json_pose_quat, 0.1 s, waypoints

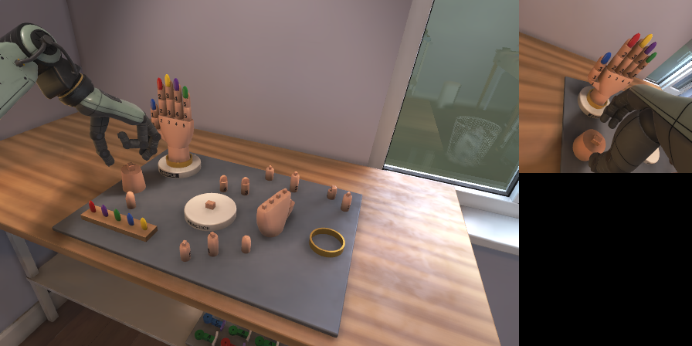R 602 116 860, 0 0 -100, 85 -53 0, 57, tips 20 19 149, 31 94 150, 8 94 150, -13 49 80. Base. Camera 143 -391 1206, 79 32 -52, 40 -91 6
{"arm": {"position": [0.602, 0.116, 0.860], "rotation": [0.001, -0.874, -0.486, 0.001], "gripper": 0.057, "thumb": [0.020, 0.019, 0.149], "index": [0.031, 0.094, 0.150], "middle": [0.008, 0.094, 0.150], "ring": [-0.013, 0.049, 0.080]}, "base": [0.000, 0.000, 0.000]}

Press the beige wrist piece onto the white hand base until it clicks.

{"arm": {"position": [0.601, 0.116, 0.860], "rotation": [0.001, -0.873, -0.487, -0.001], "gripper": 0.060, "thumb": [0.019, 0.016, 0.148], "index": [0.031, 0.096, 0.150], "middle": [0.008, 0.096, 0.149]}}
